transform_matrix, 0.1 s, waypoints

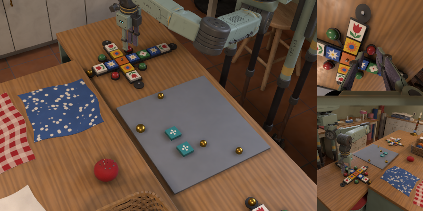R 572 -311 46, 0 1 -100, -99 -14 0, 33. Camera 1445 625 1054, -52 -45 -73, -70 72 5
matrix: 0.140 -0.990 -0.001 0.572 -0.990 -0.140 0.009 -0.311 -0.009 -0.001 -1.000 0.046; gripper: 0.033

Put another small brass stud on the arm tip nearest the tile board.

matrix: 0.011 -1.000 0.004 0.611 -1.000 -0.011 0.004 -0.202 -0.004 -0.004 -1.000 0.065; gripper: 0.030
